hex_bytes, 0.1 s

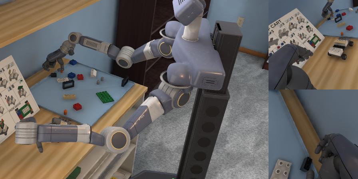R -338 1061 1791, -3 100 0, -98 -3 -20, 25, tips 16 19 106, 17 75 108, 6 44 74, -10 40 66, -21 39 59. L -268 928 1068, 13 94 33, 45 24 -86, 96, tips 15 12 123, 21 -106 124, 4 -106 125, -13 -107 122, -28 -104 102. Base. Camera 1098, 6 53 84, 99 -11 0

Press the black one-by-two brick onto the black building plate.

800800800800800800BBB800800800800800800800800800800800800800800800800800800800800800000800800800800800800800800800800800800800800800800800800
